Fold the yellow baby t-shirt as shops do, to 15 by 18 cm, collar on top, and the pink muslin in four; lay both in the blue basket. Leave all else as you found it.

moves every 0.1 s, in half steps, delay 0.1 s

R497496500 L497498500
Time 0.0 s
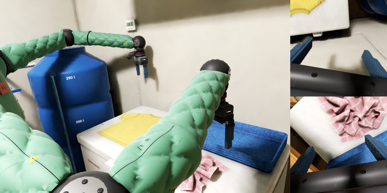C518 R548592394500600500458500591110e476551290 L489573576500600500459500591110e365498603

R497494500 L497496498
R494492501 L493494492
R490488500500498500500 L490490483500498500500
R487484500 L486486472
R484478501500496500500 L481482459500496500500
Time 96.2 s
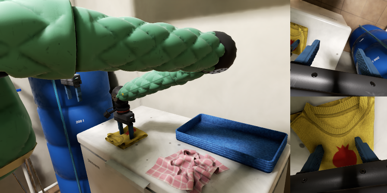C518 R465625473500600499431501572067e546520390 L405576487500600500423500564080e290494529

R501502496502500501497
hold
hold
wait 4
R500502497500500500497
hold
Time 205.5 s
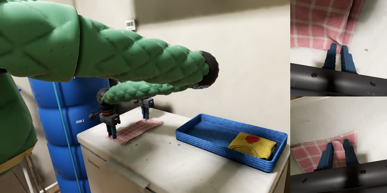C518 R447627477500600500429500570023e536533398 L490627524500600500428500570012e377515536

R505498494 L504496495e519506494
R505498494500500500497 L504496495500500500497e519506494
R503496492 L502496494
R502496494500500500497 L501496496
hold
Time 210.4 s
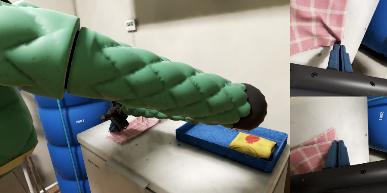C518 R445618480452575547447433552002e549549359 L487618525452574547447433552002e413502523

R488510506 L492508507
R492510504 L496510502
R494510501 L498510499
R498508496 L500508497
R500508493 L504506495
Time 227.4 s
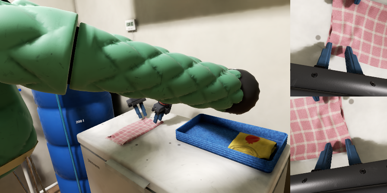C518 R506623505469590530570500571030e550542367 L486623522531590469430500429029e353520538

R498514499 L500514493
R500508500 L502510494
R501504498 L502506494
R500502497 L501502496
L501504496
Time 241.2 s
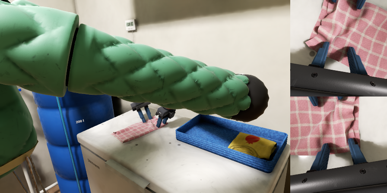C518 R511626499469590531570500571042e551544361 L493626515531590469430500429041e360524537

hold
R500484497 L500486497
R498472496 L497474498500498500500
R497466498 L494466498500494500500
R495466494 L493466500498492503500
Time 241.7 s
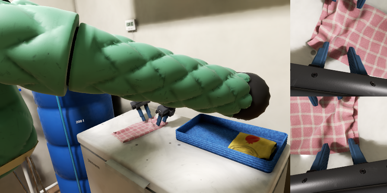C518 R510623499469590531570500571042e552543360 L492623515531590469430500428041e359522537

R493466492 L491468498494486505500
R495470494 L490470497491478508500e506486502
R492470494502502501500 L487472500492472511500e506486502
R490472490 L487472500490468513500e499488502
R488474489502502501500 L482474497489466514500e502490501
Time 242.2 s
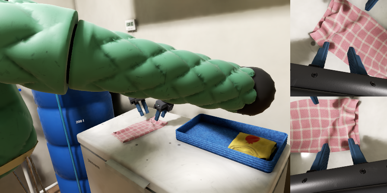C518 R509615497469590532571499570042e554540359 L489616516531590469446490416041e356517539

R487474490500504503503 L481476499489464514503e502490501
R487476490 L481478499490462517500e502488501
R487478488500502500504 L480480497490460517504e509488502
R487482488502502501500 L481482499491458518500
R487484488502504501500 L481482499492456521500
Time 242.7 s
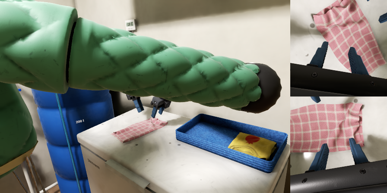C518 R505610495469589533573500569046e555537357 L484611516528591471482475405045e352511540

R484484488 L482486494492454521500
R486488489502504501503 L484488495493452520504
R486492489 L484492495493450520500
R486494489500502500500 L485494494493450520500
R487496488500502500500 L487496490495450521500e526486499
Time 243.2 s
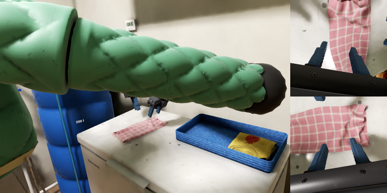C518 R501607493469589535575500566049e556537354 L480608516523594475531469410049e351505540

R487496488502504501503 L487496490496448522503
R487498488502504501500 L488496489497448520500
R487498488 L490498487497448518500
R485496487502502501500 L492498487500448517500
R484498488502504501503 L492496487500446517500e532492497
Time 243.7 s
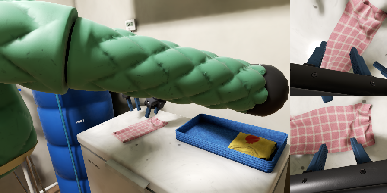C518 R498607490470588536577500564052e556537352 L476608513516597481575475438052e353501541

R486498489 L495496484500448517500e534490498
R486498489502502501500e499508504 L496498482501448516503e535492496
R485500487502504501500 L496500482502448514500e532498497
R487492490 L497492483503450512500
R485500487500502500500 L495498479503452512500
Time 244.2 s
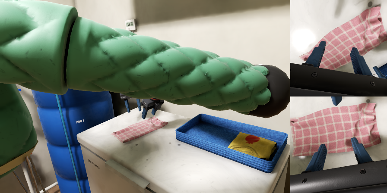C518 R494607488470587539579500562055e557537351 L475608510510599488598488483055e358496540

R485498487502504501500 L497496480503454510500
R486498489 L497496480503454510500
R487498490500502500500 L497498483503456510500e532502497
R487496490500502500500 L500498483504460508500e534500495
R490496490502502501500 L500498483505462506500e528502496
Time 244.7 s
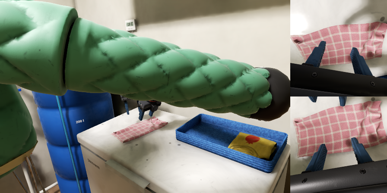C518 R490607485471587540580500560055e557539349 L475608505505600494597497526055e364494540

R492498491502502501500 L499496484504464505500e527504497
R493498492 L500496487502468504500e524504495
R494496495500502500500 L500496490503470502500
R494498495 L499498492503474502500
L499496494503486502500
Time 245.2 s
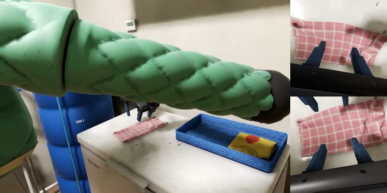C518 R488607484471587541581500558055e557540348 L475608502502600498584500555055e368493539

L499498494
R498498496
hold
hold
hold
R498502499 L498502499
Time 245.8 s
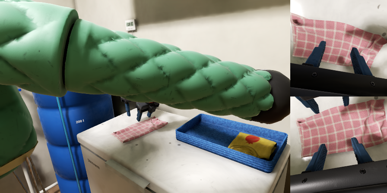C518 R488607483471587541581500558055e557540348 L475608502501600499581500558055e369493539

R500508500 L500510500
R500520500 L500520500
R500528500 L500528500
R500534503 L500532500499498502500
R500534503 L499534502
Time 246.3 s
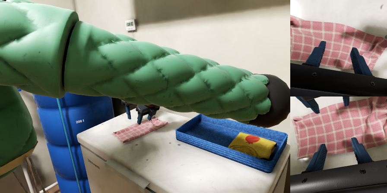C518 R488613484471587541581500558055e556542348 L475614502501600499581500558055e370496539

R499534502 L500536503e518524496
R500534500502498501500 L499536502
R500532500 L498534499
R498530499500500500500 L498532499
R498522499e493508512 L501522498
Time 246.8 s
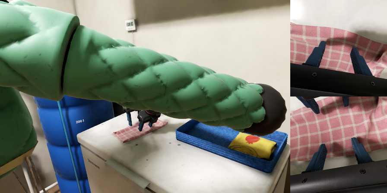C518 R489623485470586541581500559055e553547349 L475624503500600498581501559055e372502538

R500514497 L500512497
L500504497
hold
L498496499
hold
hold
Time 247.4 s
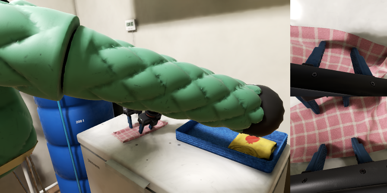C518 R489626485470586541581500559055e553548349 L475627503500600498581501559055e373504538

hold
R498498499 L500498497
R498500499 L500500497
R498500499 L498502499
R497500500 L498504499
R497502500 L498504499
hold
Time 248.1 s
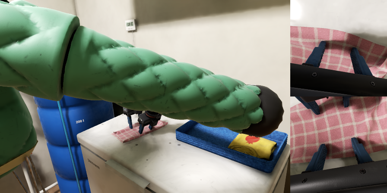C518 R489626485470586541581500559055e553548350 L476628503501600498581500559055e374504538

R498502499
hold
L498502499
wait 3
R498502499500500500496 L498502499498500499496
hold
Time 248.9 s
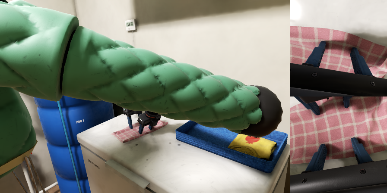C518 R488626485470586541581500559055e552548350 L476628503501600499581500559055e374504538

hold
hold
L497504498500500500497
hold
R498504499500500500496 L497502498500500500497
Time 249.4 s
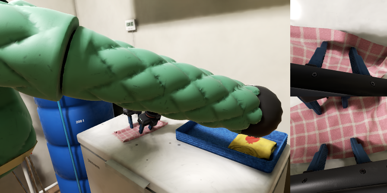C518 R488626486470586541581500559051e552548350 L476628503501600498581500559048e373505538

hold
R497502498498500499497
hold
R498502499500500500497 L497504498500500500496
hold
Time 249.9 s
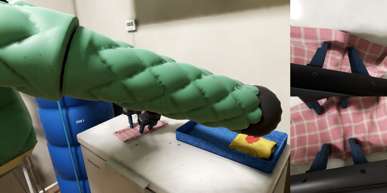C518 R488626486471587541581500559041e552548350 L476628503501600498581500559042e373505538

L498502499
hold
R497504498
L497504498
hold
R500502497
hold
R498504499 L497502498
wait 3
L498504499
R498502496
hold
R498504499
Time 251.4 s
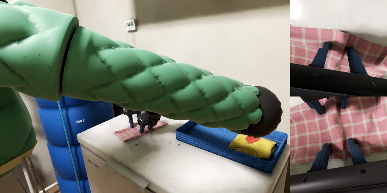C518 R488626486470586541581500559041e552549350 L476628503501600498581500559042e373505538

L497502498
hold
hold
L498504499
R500502497
hold
R498504499
L497502498
hold
hold
L498504499
R500502497
hold
R498504499
L497502498
hold
hold
L498504499
R500502497
hold
R498504499
L497502498
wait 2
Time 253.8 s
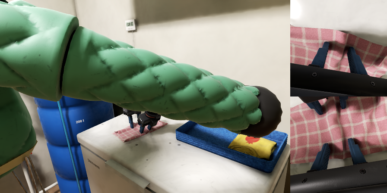C518 R488626486470586541581500559041e552549350 L476628503501600498581500559042e373505538

L498504499
hold
R500502497
hold
R498504499
L497502498
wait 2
L498504499
R498502496500500500496 L498504499502500501496
hold
R498504499 L498502496500500500500
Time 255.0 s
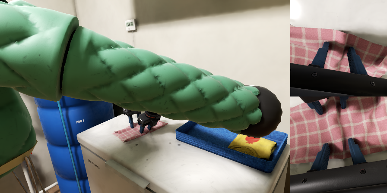C518 R488626486470586541581500559040e552549350 L476628503501600499581500559042e373505538

L497502498500500500497
hold
L498504499
R500504497498500499496 L498504499500500500497
hold
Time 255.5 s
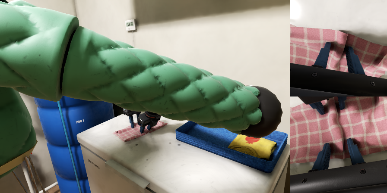C518 R488626486470586541581500559037e552549350 L476628503501600499581500559035e373505538

hold
R498504499500500500497
L497502498
hold
R498502496500500500497 L497504498500500500496
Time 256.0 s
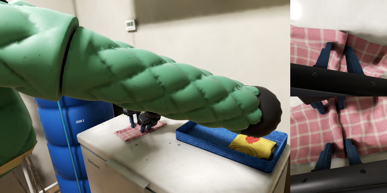C518 R488626486470586541581500559031e552549350 L476628503501600499581500559032e373505538

hold
R498504499
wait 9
L497502498
hold
L498504499
hold
hold
hold
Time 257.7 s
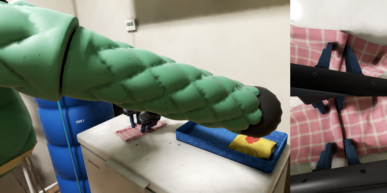C518 R488626486470586541581500559028e552549350 L476628503501600499581500559028e373505538

L497502498
hold
L498504499
hold
hold
hold
L497502498
hold
L498504499
hold
hold
hold
L497502498
hold
L498504499
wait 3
L497502498
hold
L498504499
hold
L497504498
hold
hold
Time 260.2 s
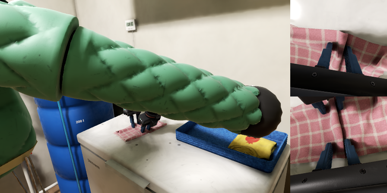C518 R488626486470586541581500559028e552549350 L476628503501600499581500559028e373505538

hold
L497502498
hold
L498504499
hold
R498502496 L497504498
R498504496
R498504499498500499496 L497502498498500499496
hold
L497504498
hold
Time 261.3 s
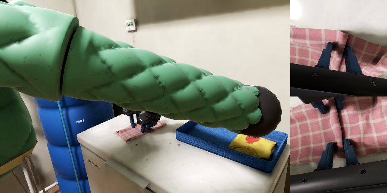C518 R488626486470587540581500559024e552549350 L476628503501600498581500559028e373505538

hold
hold
L497504498499500502497
hold
R498504496500500500496 L498504499500500500497
hold
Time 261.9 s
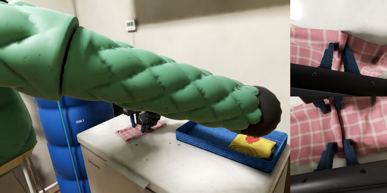C518 R488626486470587540581500559024e552549350 L476628503501600498581501559021e373505538

R498504499500502500496
hold
hold
hold
hold
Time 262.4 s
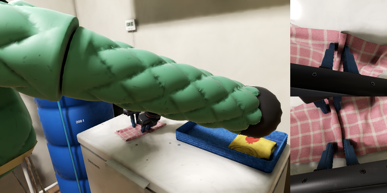C518 R488626486471586541581500559024e552549350 L476628503501600498581500559018e373505538

R498504496500500500497
hold
L497502498
R500504497498500499497 L497504498502500501496
hold
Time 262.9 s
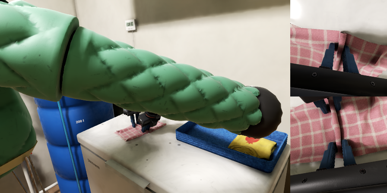C518 R488626486470586541581500559015e552549350 L476628503501600498581500559018e373505538

R497504498
L497502498500500500497
hold
L497504498
R500504497500500500496 L497504498500500500497
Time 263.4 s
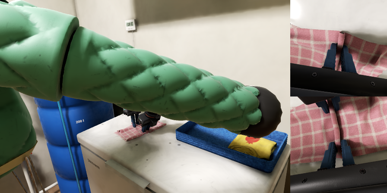C518 R488626486471586541581500559014e552549350 L476628503501600499581500559012e373505538

hold
hold
R498504499500500500497
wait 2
R498504496 L498504499500500500497
R498504496498500499497
hold
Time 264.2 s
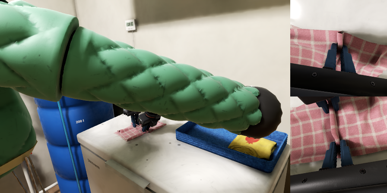C518 R488626486470586541581500559010e552549350 L476628503501600499581500559010e373505538

hold
hold
L497502498
hold
L498504499
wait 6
R498502499 L497500498
R498496499 L497496498
R500488497 L498488499
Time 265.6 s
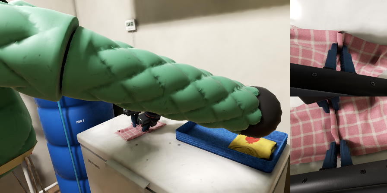C518 R488626486471586541581500559009e552549350 L476628503501600499581500559009e373505538

R500480497 L500478497
R498474496 L498472496
R498470496 L498470496
R500470497 L497470498
R500472497 L498474499
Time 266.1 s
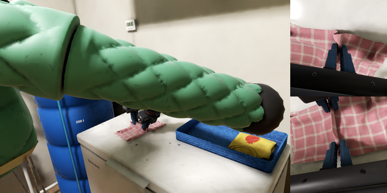C518 R488621486471587541581500559009e553547350 L476623503501600499581500559009e371503538

R498472499 L500474500497500500500
R500472500499498502500 L500472497
R498474499 L498474499500500500500
R500476497 L498476499e508490499
R500482497 L498482499
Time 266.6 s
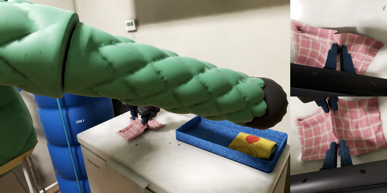C518 R488615486470587540581501559009e555544350 L475616503501600498581501559009e369500539

R500488497 L500488497
hold
L498496499
hold
hold
hold
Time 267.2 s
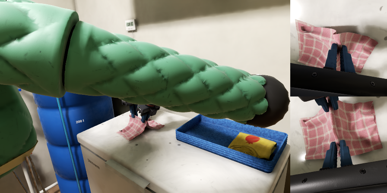C518 R488612486470587540581501559009e555543350 L475613503501600498581501559009e369497539

hold
R497492498501502498500 L500494497
R497488498 L500490497503500500500
R498484499 L500484497
R500480497 L500480497
R498474496 L500474497
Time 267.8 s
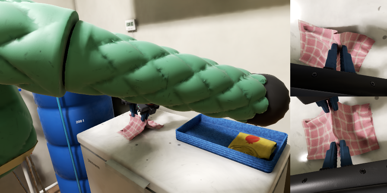C518 R488610486471587541581500559009e555542350 L475611503501600499581500559009e369496539

R498468496 L500468497
R498466499 L500466497
R500466500e504484511 L500466497
R500464497 L498466499
R500464497 L498464499e503486500
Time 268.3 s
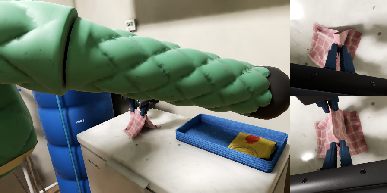C518 R488602486471587541581500558009e557538350 L476603503501600499581500559009e367493539

R500466497 L500464497e506484499
R500464497 L500466497
R498466496500502500500 L498468499500502500500
R497466498500504500500 L498466499500504500500
R494468498500506500500 L500466500500506500500
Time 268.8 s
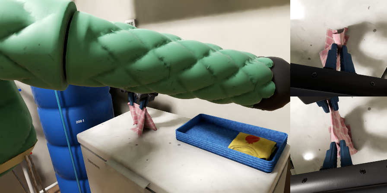C518 R488593486471587541582500558009e558533350 L475594503501600499582500558009e365488539

R494468498500506500500 L500466500500506500500
R497472498500506500500 L499472502500506500500
R497476498500506500500 L499476502500506500500
R497484498500504500500 L500484500
R497488498 L501488498500504500500
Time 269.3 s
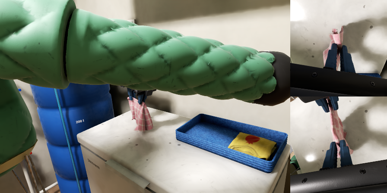C518 R487586486474587542585500553009e559530350 L476587504501600498585500553009e362485539

R497492498500502500500
hold
R500498497
hold
hold
